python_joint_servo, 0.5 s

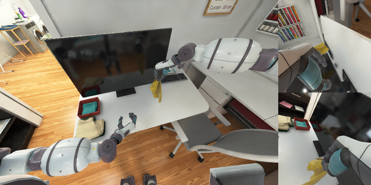R joints 100 61 -102 109 95 -45 -10, 627 -205 625, -1 0 -100, 57 82 -1, 0, tips 17 57 150, 26 66 154, 6 69 154. L joints 39 52 -93 134 -47 -59 12, 429 61 445, 93 18 -33, -19 98 0, 46, tips 21 -25 153, 30 -91 155, 6 -92 155. Torso joints 570. Base. Head -5 48. Camera 103 -7 1073, 67 -6 -74, -9 -100 0
right.servo_j([1.747, 1.066, -1.780, 1.910, 1.658, -0.787, -0.172])
right.gripper.move(0.000)
right.move_thumb(0.017, 0.057, 0.150)
right.move_index(0.026, 0.066, 0.154)
right.move_middle(0.006, 0.069, 0.154)
left.servo_j([0.680, 0.911, -1.631, 2.336, -0.818, -1.027, 0.217])
left.gripper.move(0.046)
left.move_thumb(0.021, -0.025, 0.153)
left.move_index(0.030, -0.091, 0.155)
left.move_middle(0.006, -0.092, 0.155)
torso.move(0.570)
base.move(0.000, 0.000, 0.000)
head.move(-0.086, 0.836)

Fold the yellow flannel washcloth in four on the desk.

right.servo_j([1.760, 0.988, -1.785, 1.913, 1.644, -0.772, -0.131])
right.move_thumb(0.025, 0.081, 0.138)
right.move_index(0.029, 0.046, 0.145)
right.move_middle(0.007, 0.060, 0.149)
left.servo_j([0.683, 0.911, -1.630, 2.339, -0.818, -1.028, 0.214])
left.move_thumb(0.022, -0.026, 0.153)
left.move_middle(0.006, -0.092, 0.154)
torso.move(0.569)
